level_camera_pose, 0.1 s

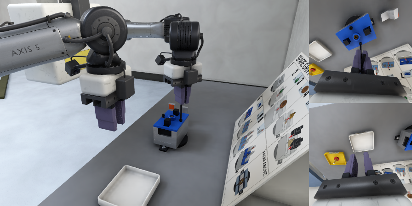R -89 205 386, 0 100 0, 39 0 92, 19. L 76 242 584, 0 100 0, 90 0 44, 5. Base. Camera 390, -1 40 92, 100 2 0
R478551346500600500539500592019 L519560396500600500590500544005 B500500500

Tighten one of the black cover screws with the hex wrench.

R478551347 L519560396500600500557500582000
